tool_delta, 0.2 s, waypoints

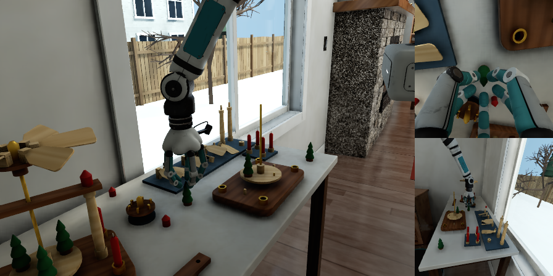R -77 348 709, 0 100 0, -13 0 -99, 31, tips 0 -23 147, 21 -7 146, 14 19 147, -14 19 146, -22 -7 146. Base. Camera 423, -2 31 95, 100 5 0

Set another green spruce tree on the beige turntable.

R501499517499500500500t500501499i500501500m501501499r501499500l500500500 B500500500
